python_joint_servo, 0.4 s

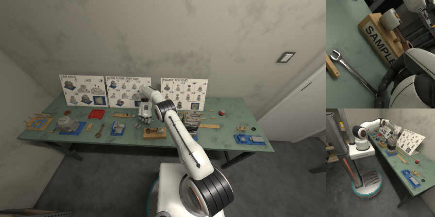R joints -28 76 40 -26 126 140, 563 345 802, -11 22 -97, -96 -29 4, 4, tips 25 47 155, 26 82 157, 9 62 95, -14 59 85, -30 57 77. Torso joints 569. Base. Head 3 49. Camera 20 163 1632, 65 3 -76, 5 -100 0
arm.servo_j([-0.489, 1.334, 0.701, -0.451, 2.193, 2.437])
arm.gripper.move(0.004)
arm.move_thumb(0.025, 0.047, 0.155)
arm.move_index(0.026, 0.082, 0.157)
arm.move_middle(0.009, 0.062, 0.095)
arm.move_ring(-0.014, 0.059, 0.085)
arm.move_little(-0.030, 0.057, 0.077)
torso.move(0.569)
base.move(0.000, 0.000, 0.000)
head.move(0.054, 0.863)

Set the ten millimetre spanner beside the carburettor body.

arm.gripper.move(0.010)
arm.move_thumb(0.024, 0.044, 0.155)
arm.move_index(0.025, 0.089, 0.157)
arm.move_middle(0.008, 0.062, 0.104)
arm.move_ring(-0.014, 0.059, 0.091)
arm.move_little(-0.030, 0.055, 0.083)
head.move(0.056, 0.864)
